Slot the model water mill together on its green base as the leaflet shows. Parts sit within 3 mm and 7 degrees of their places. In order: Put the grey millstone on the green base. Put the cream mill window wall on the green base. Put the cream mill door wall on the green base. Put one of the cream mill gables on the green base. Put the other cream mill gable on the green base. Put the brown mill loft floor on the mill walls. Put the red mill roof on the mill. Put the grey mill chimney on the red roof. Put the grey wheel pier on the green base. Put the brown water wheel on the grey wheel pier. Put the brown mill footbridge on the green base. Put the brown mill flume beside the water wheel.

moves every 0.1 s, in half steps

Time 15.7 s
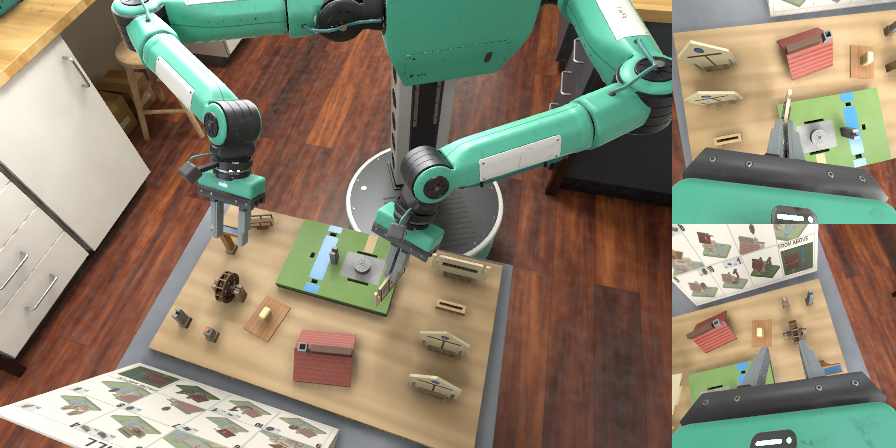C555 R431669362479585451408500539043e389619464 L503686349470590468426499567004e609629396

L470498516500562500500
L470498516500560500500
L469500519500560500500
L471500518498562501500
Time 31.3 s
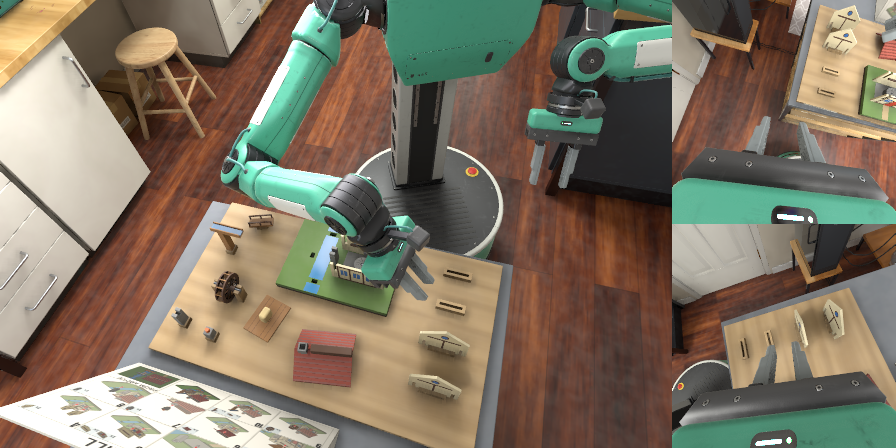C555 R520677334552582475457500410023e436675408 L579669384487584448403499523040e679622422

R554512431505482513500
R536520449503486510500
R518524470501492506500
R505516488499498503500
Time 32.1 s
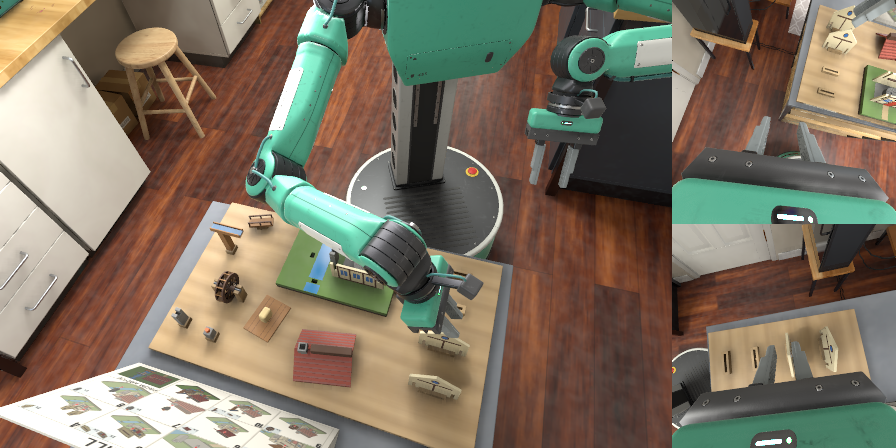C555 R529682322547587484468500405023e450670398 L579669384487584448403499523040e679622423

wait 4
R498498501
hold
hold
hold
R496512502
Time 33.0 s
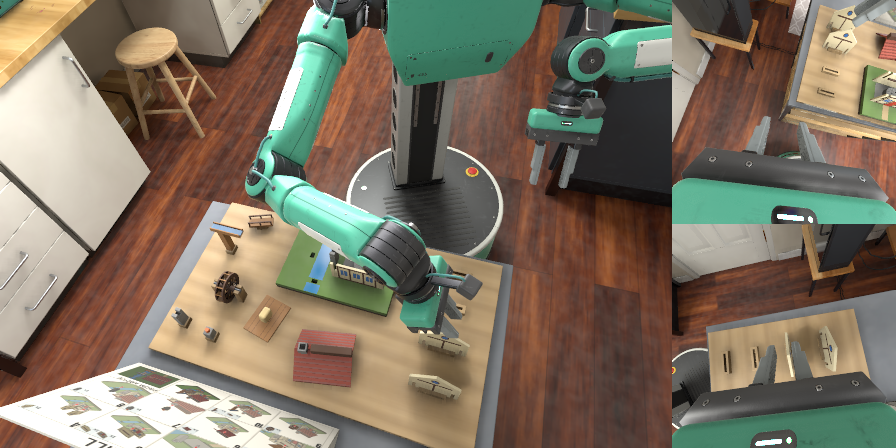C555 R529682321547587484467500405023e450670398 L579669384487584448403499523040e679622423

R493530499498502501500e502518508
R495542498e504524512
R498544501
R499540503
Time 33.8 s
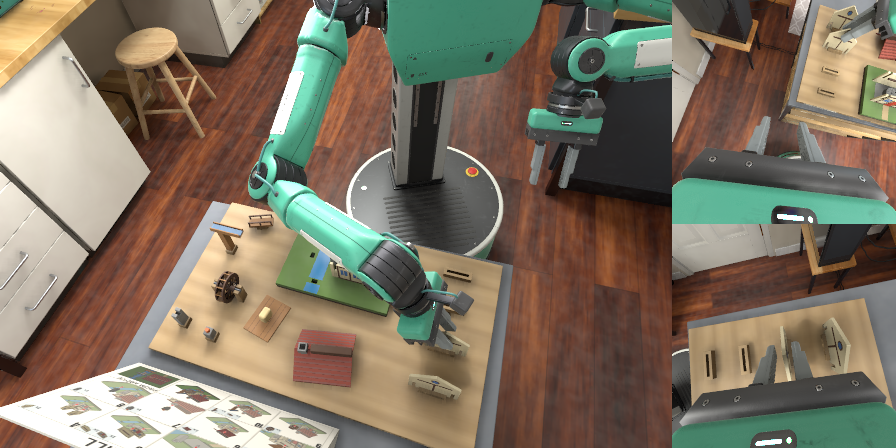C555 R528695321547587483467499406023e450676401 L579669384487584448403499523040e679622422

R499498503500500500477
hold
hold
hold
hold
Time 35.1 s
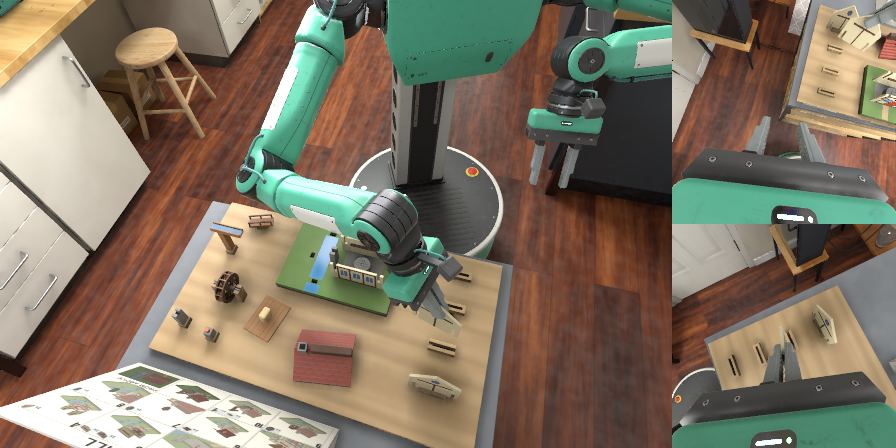C555 R523679328539586469439499421004e444674403 L579669384487584448403499523040e679622422

R465468550500560500500
R465476550500560500500
R465478550502560499500
R464482551502562499500
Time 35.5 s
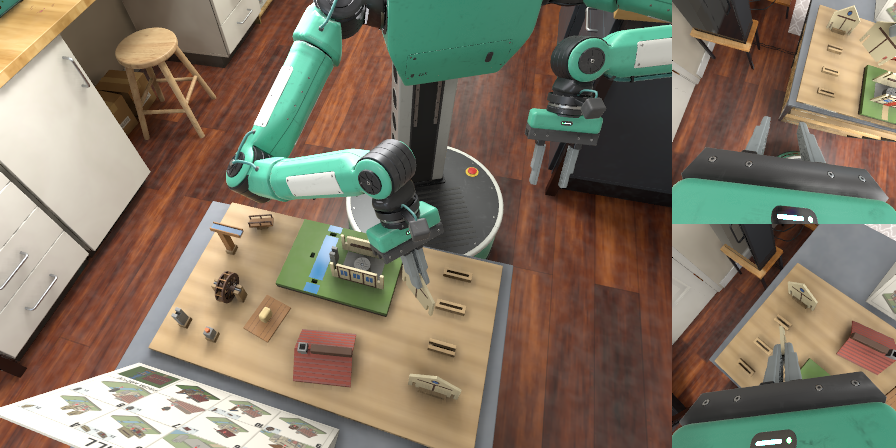C555 R515674339522586454410500457004e437675407 L579669384487584448403499523040e679622423

R462486552501562502500e479482502
R463488554501562502500e467456497
R463490554500560500500e463440495
R462494556500560500500e468440495
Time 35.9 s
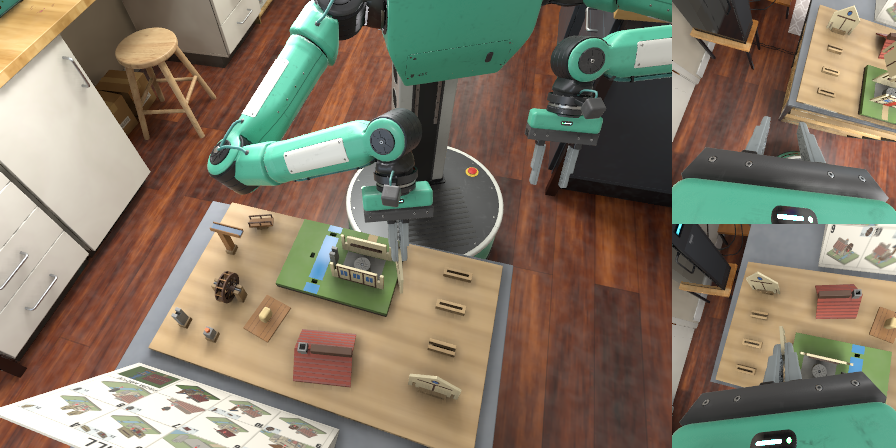C555 R507672351499586449400500503004e431667408 L579669384487584448403499523040e679622423

R464500555503558501500e476442493
R472512545503546501500e484458495
R480520531501532502500e490478498
R491514516500518500500e497492499
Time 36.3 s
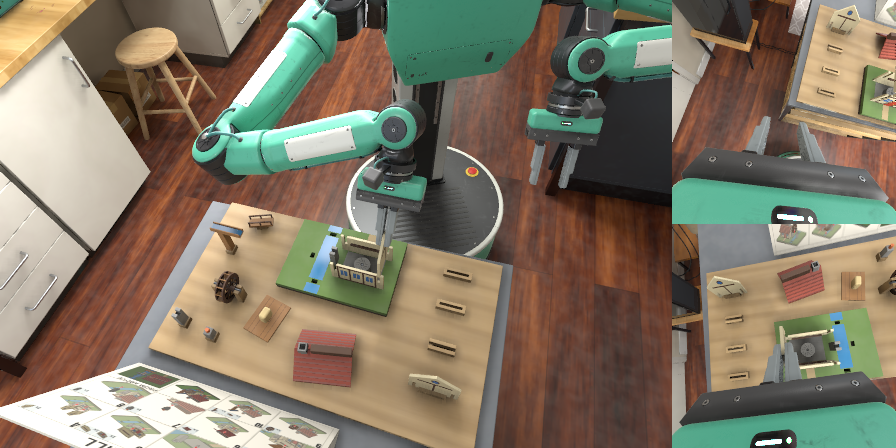C555 R501675359483586452406500533004e426658407 L579669384487584448403499523040e679622422

R497504506e502496499
hold
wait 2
R500502500
R500508500e496492500
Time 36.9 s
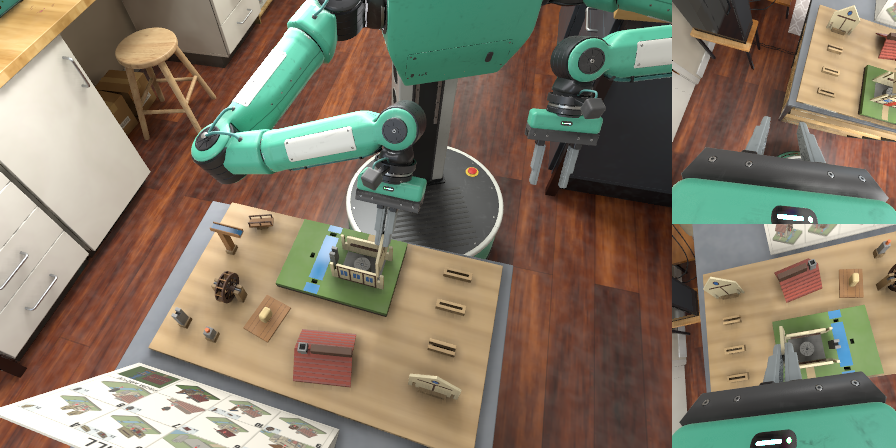C555 R501675359483586452406500534004e426658407 L579669384487584448403499523040e679622422

R498510501e492486502
R501508502502500499500e496488500
R502508504e497490499
R501508502e496490500
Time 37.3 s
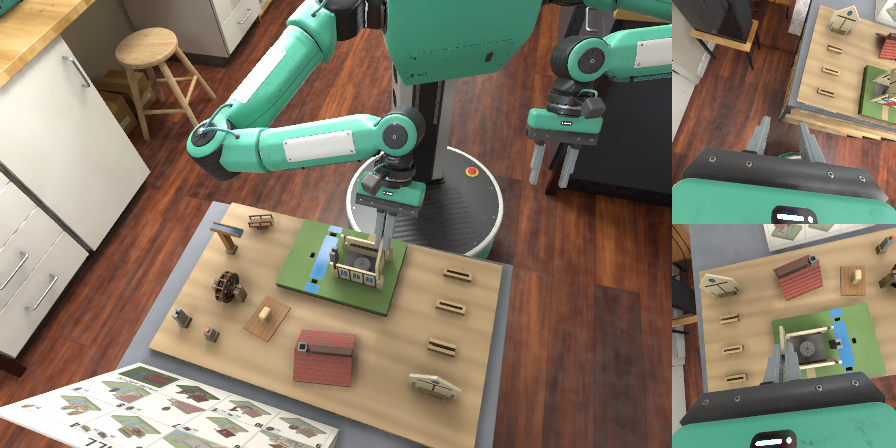C555 R501678359483587453406500534004e424655408 L579669384487584448403499523040e679622422

R501508502e496488500
R499508503e496488500
R499508503e496490500
R499508503
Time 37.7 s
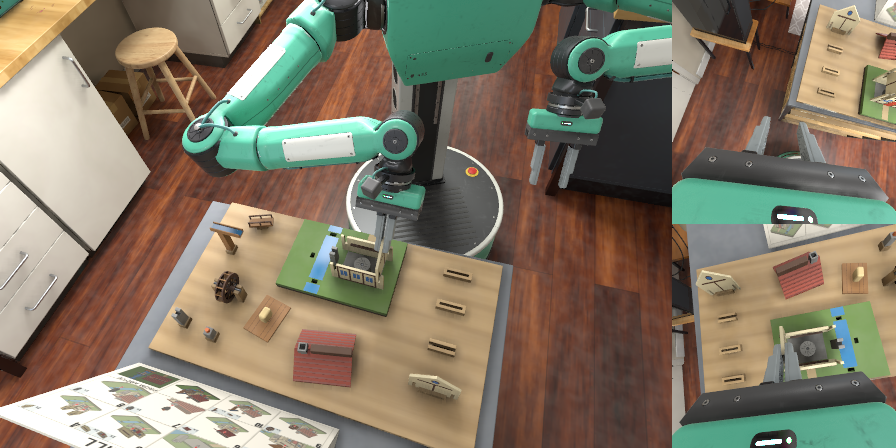C555 R501680359483587453406500534004e423652408 L579669384487584448403499523040e679622423

R501508502
R501508502
R501508502
R501508502
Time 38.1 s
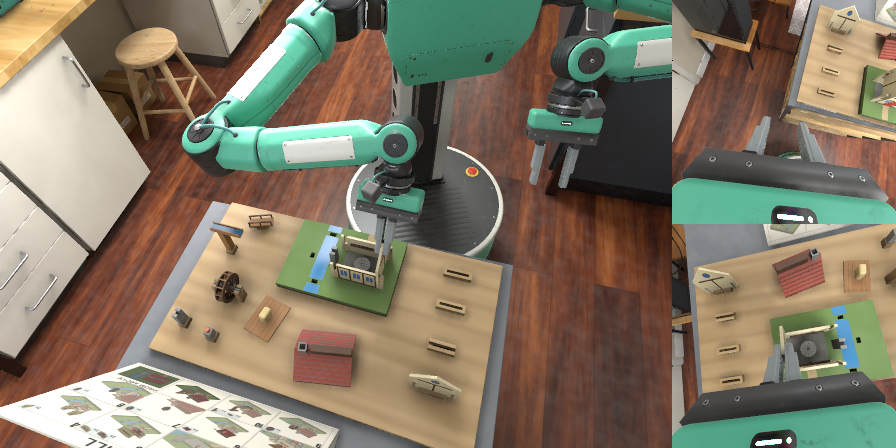C555 R501683359483587453406500534004e423653408 L579669384487584448403499523040e679622423

R499508503
R499508503
R501508502
R501508502
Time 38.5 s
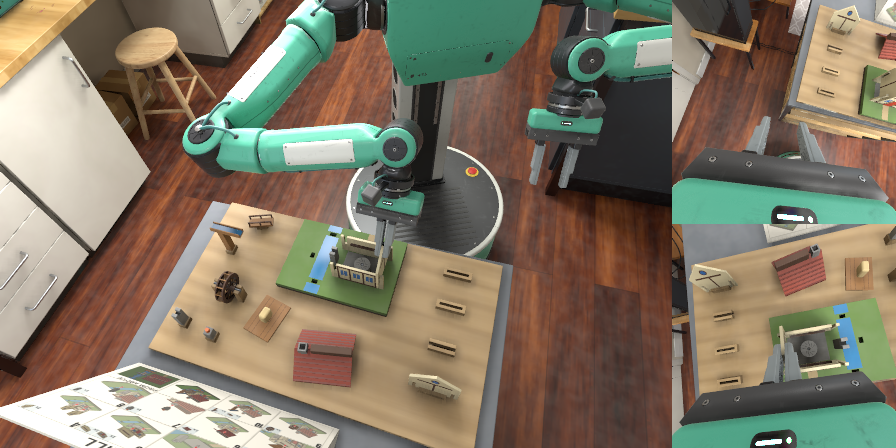C555 R501685359483587453406500534004e422654409 L579669384487584448403499523040e679622423

R501508502
R501508502
R501508502
R499508503
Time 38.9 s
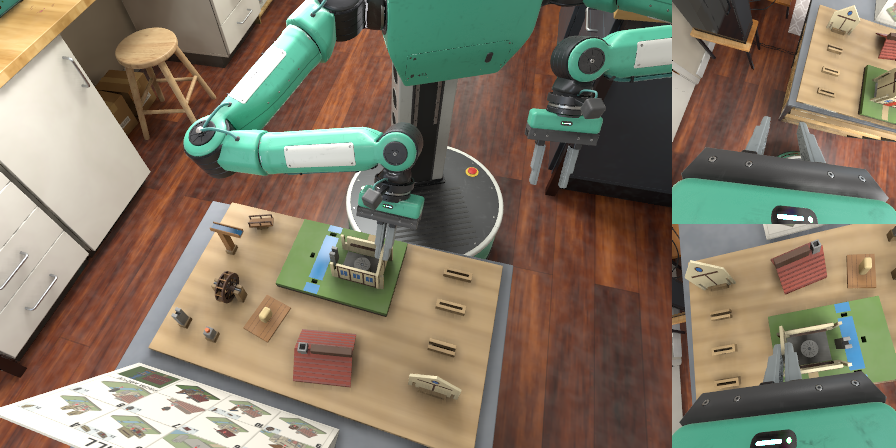C555 R501687359483587453406500534004e422655409 L579669384487584448403499523040e679622423

R499510503
R501510502
R501508502
R499508503
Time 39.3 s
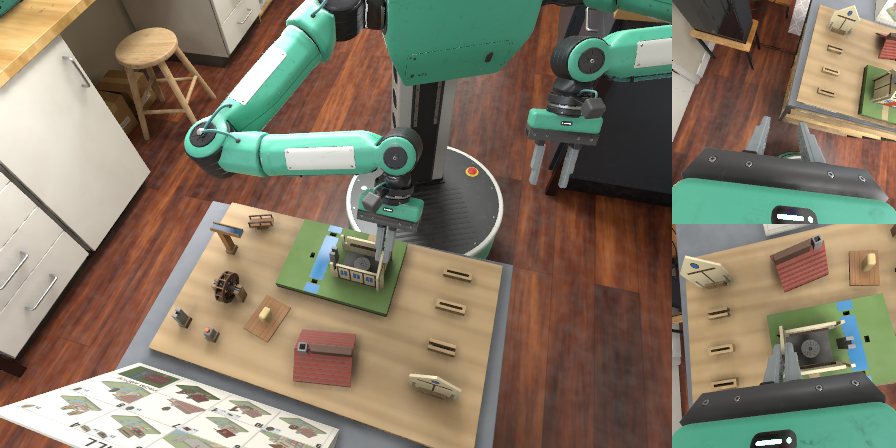C555 R501689359483587453406500534004e422656410 L579669384487584448403499523040e679622423

R499506503
hold
hold
R501500502500500500510
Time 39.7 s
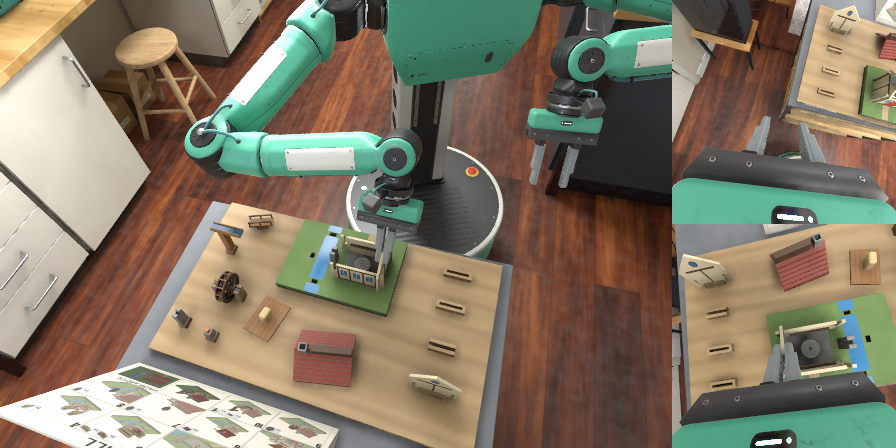C555 R501690359483587453406500534005e422656410 L579669384487584448403499523040e679622423

hold
hold
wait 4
R498484501
R500466500
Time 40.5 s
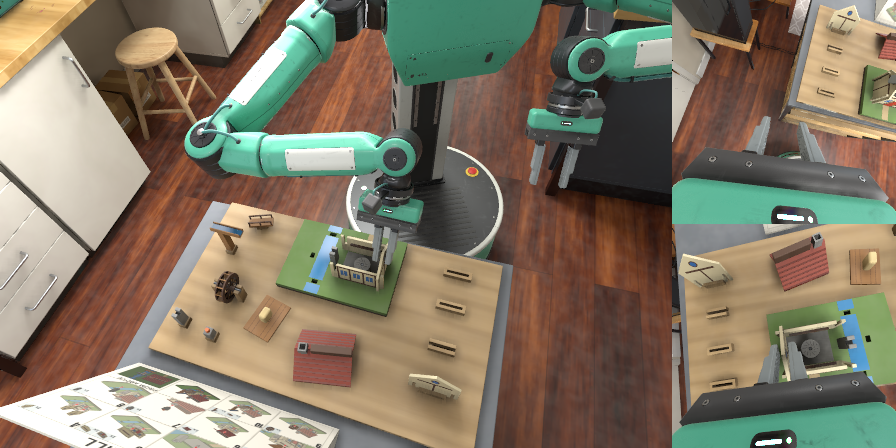C555 R501689359483587453406500534014e422656410 L579669384487584448403499523040e679622423

R503444496500496500500
R507434487500488500503
R517446459501468502500
R527466431503446501500
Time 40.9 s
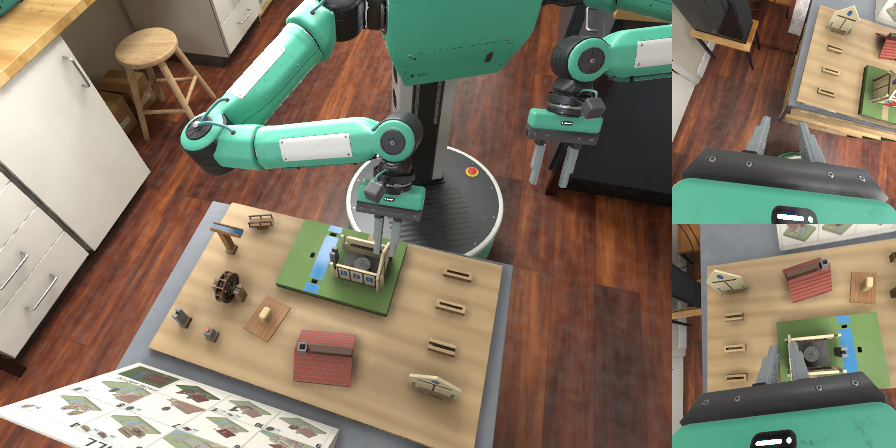C555 R503678354489587452402500522017e423651407 L579669384487584448403499523040e679622423

R529482419502438499500
R529492419502436499500
R530496421503436501500
R531498422502436499504
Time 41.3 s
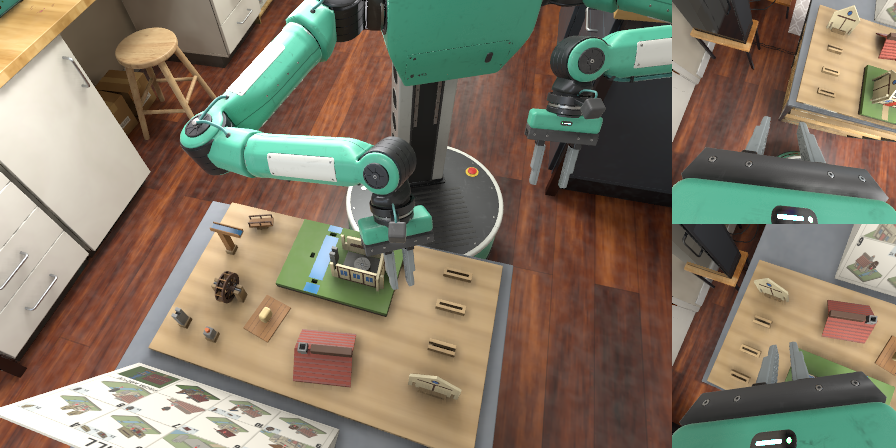C555 R508675338509588453402499480017e425648405 L579669384487584448403499523040e679622423

R529502423502436499500e525496480
R529504423500436500500e539494470
R529508423501436502500
R528514424501436502500
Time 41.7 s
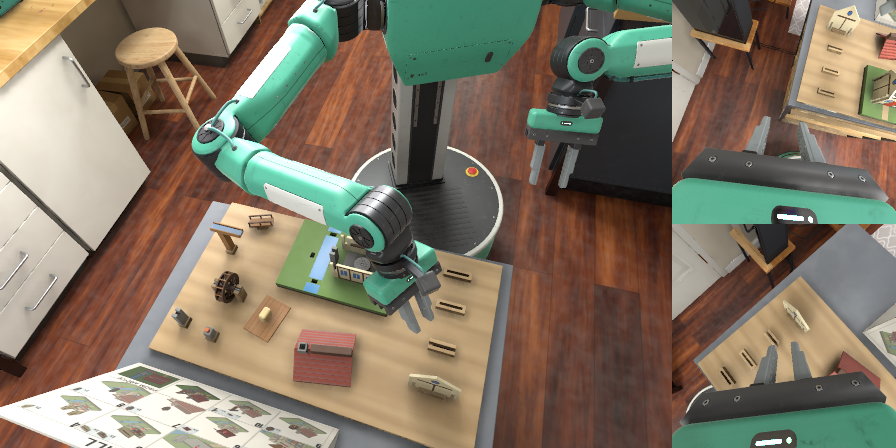C555 R516676319531589467427500431021e433647399 L579669384487584448403499523040e679622422

R526520425501438502500
R524526431500440500503
R519532451500456500500
R511534474498476501500
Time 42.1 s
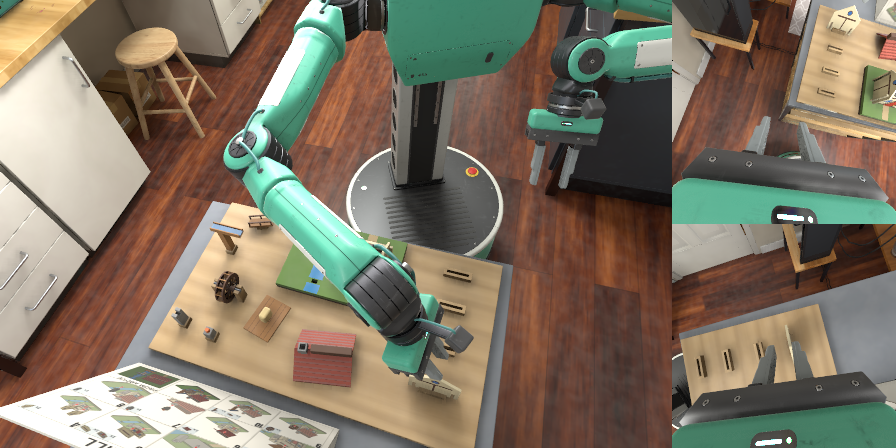C555 R521682304541590484462500408024e449647391 L579670384487584448403499523040e679622422

R503522489498488501500
hold
hold
hold
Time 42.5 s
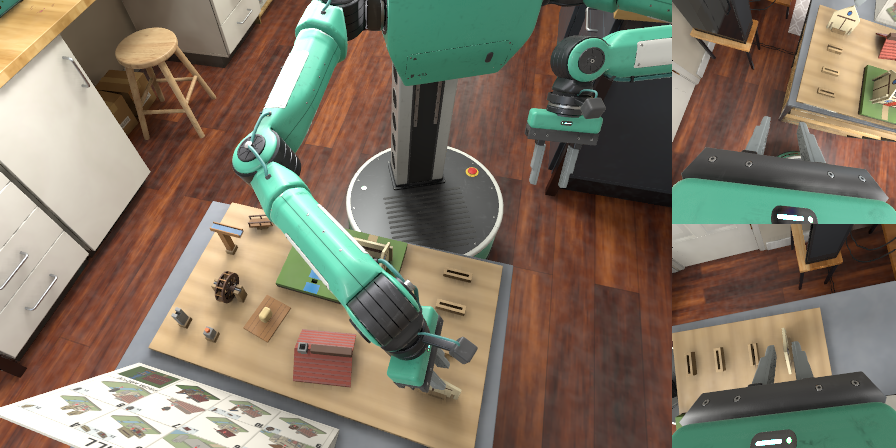C555 R521685302541590485467500406024e451648390 L579669384487584448403499523040e679622422

R499520503
R499540503500502500500
R498544501
R501536502
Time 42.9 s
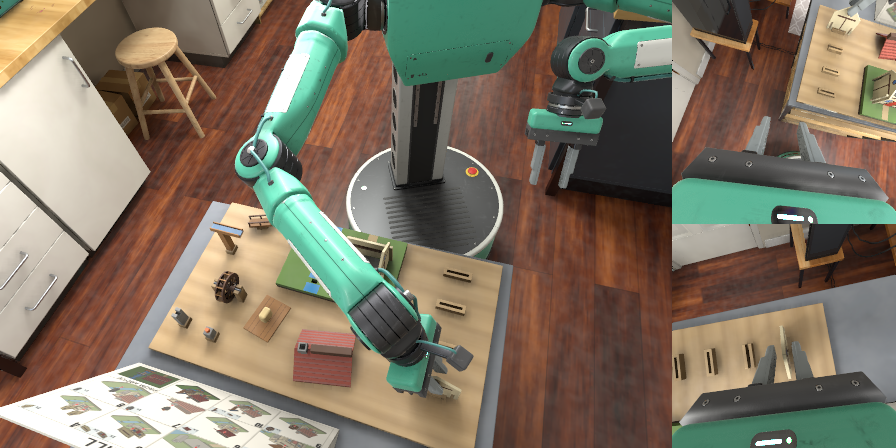C555 R521693302541590485466500406024e451651390 L579669384487584448403499523040e679622423

R501520502
hold
hold
R499496503500500500476
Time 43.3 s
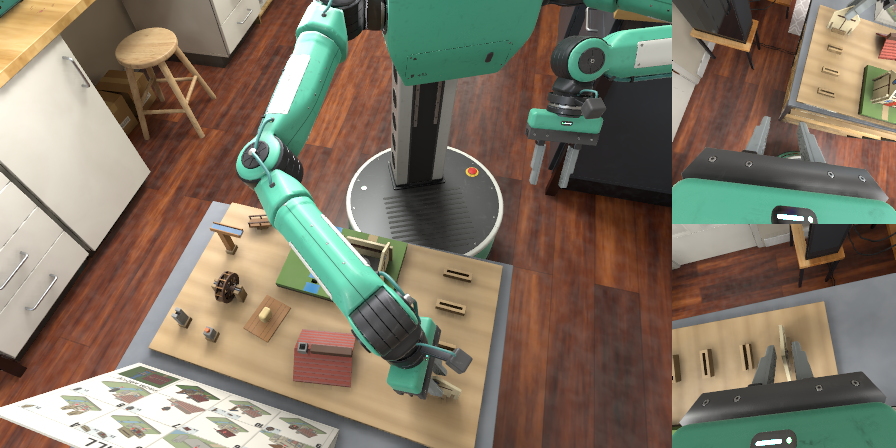C555 R521695302541590485466500406024e452653391 L579669384487584448403499523040e679622423

hold
hold
hold
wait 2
R501484502
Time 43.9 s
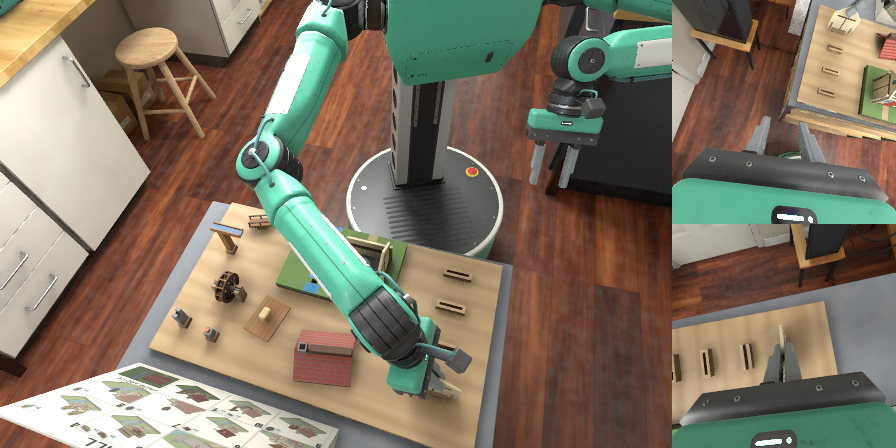C555 R521695302541590485466500406004e452653391 L579669384487584448403499523040e679622423

R500468504
R495450512498506501500
R487438523498516501500
R471438547500532500500
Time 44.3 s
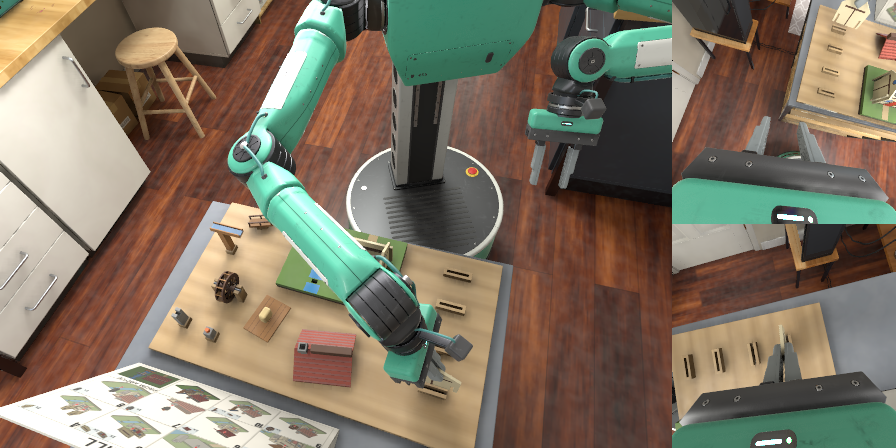C555 R520685304540590482461499408004e447649392 L579669384487584448403499523040e679622422

R455446569502548499500
R447456583502558499500
R447466587500560500500
R445474588500562500500
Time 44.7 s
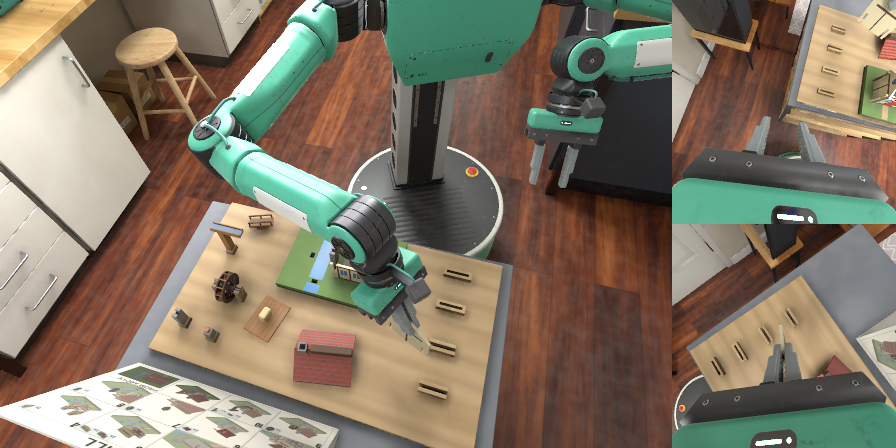C555 R509675321530590467427499432004e428646402 L579669384487584448403499523040e679622423

R441478590502564499500
R441482593502564499500
R441486593503564501500
R441490593503564501500
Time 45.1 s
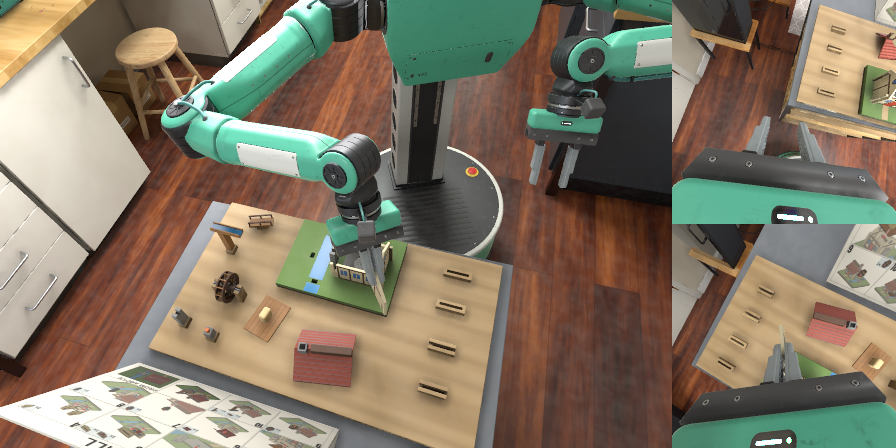C555 R496671341511589457403500475004e414643414 L579669384487584448403499523040e679622423

R441494593501564502500
R441500594501564502500
R444508591503560501500
R459518567503544501500
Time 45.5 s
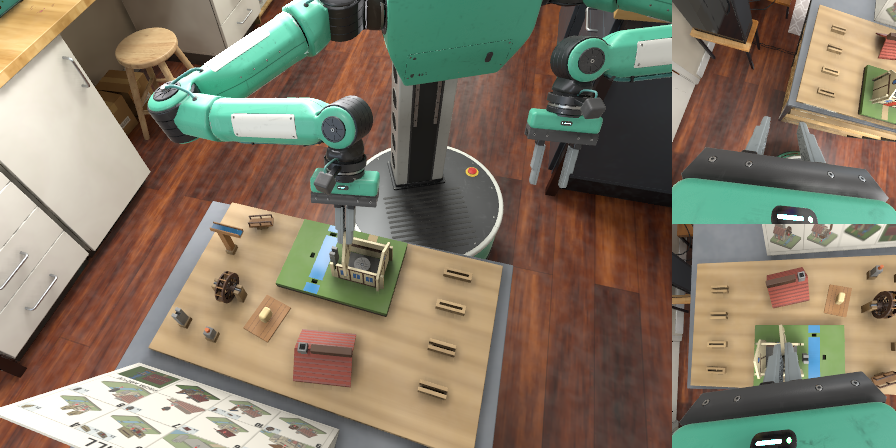C555 R483672362491590457402500522004e406642423 L579669384487584448403499523040e679622423

R476526540501526502500
R490520519501512502500
hold
hold
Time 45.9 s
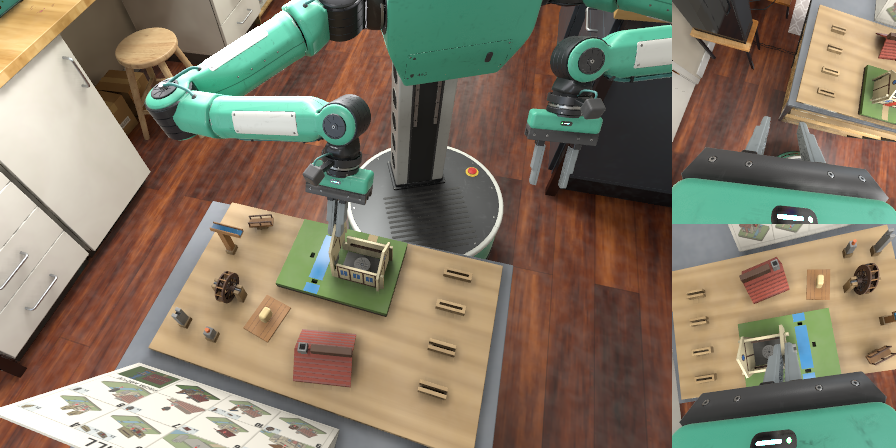C555 R480675367485590459406500534004e405643426 L579669384487584448403499523040e679622423

hold
hold
hold
R503498501
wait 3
R502502504
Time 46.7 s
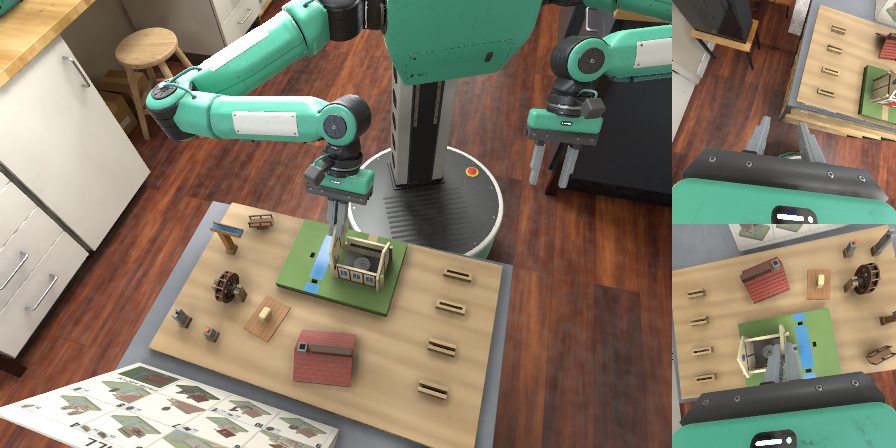C555 R480675367485590459406500533004e405643426 L579669384487584448403499523040e679622422

R502506504
R501508502500502500500
R501508502
R501508502
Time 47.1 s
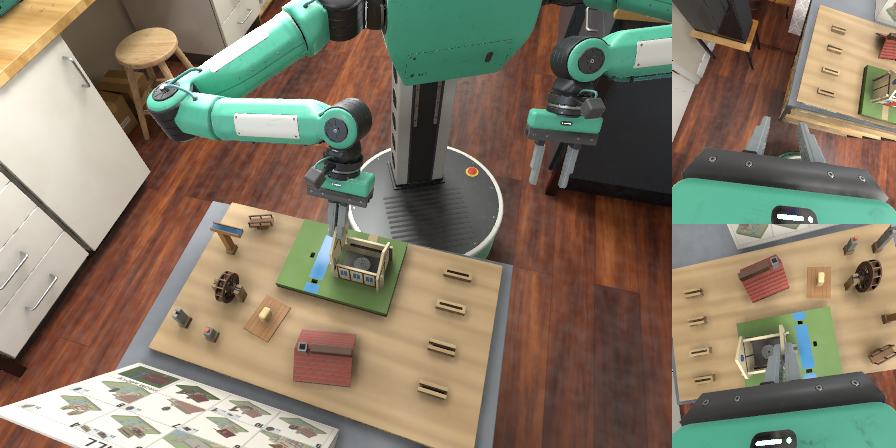C555 R480678367485590459406500534004e405644426 L579669384487584448403499523040e679622422

R501508502
R499508503
R499508503
R501508502
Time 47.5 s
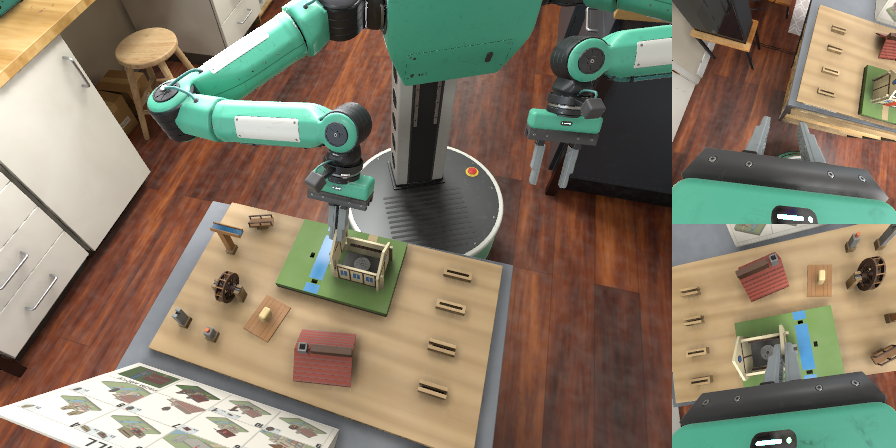C555 R480680367485590459406500534004e405645426 L579669384487584448403499523040e679622422

R501508502
R502508504
R501508502
R501508502
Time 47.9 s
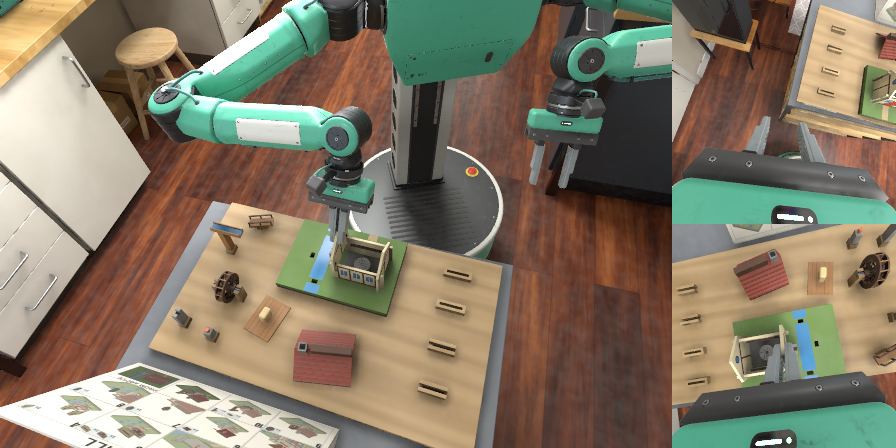C555 R480682367485590459406500534004e405646427 L579669384487584448403499523040e679622423

R501508502
R501508502
R501508502
R501508502
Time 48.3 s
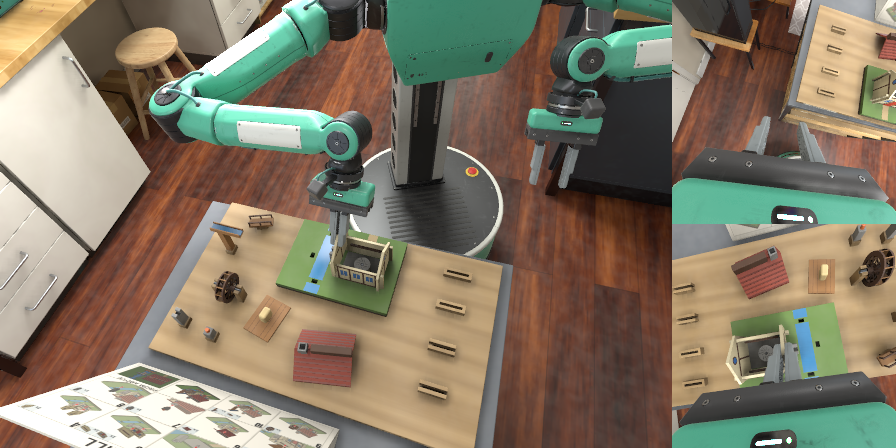C555 R480685367485590459406500534004e405646427 L579669384487584448403499523040e679622423

R501508502
R501508502
R501508502
R501508502
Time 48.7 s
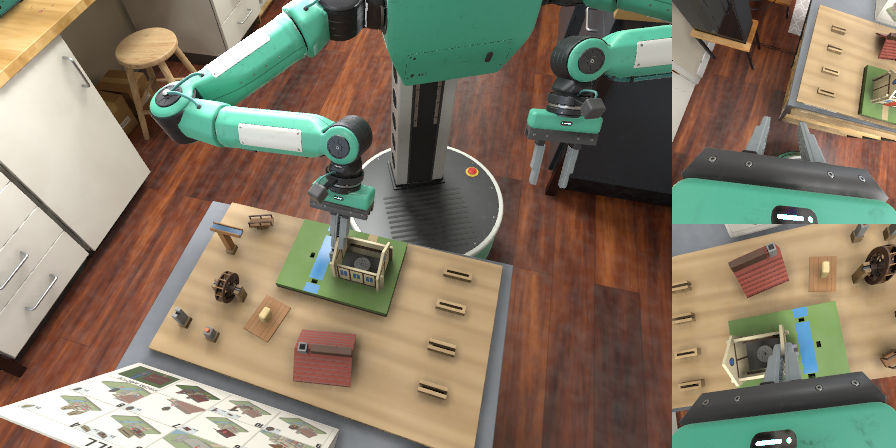C555 R480687367484590459406499534004e405647427 L579669384487584448403499523040e679622423

R501508502
R501508502
R499508503
R500508504e498496501
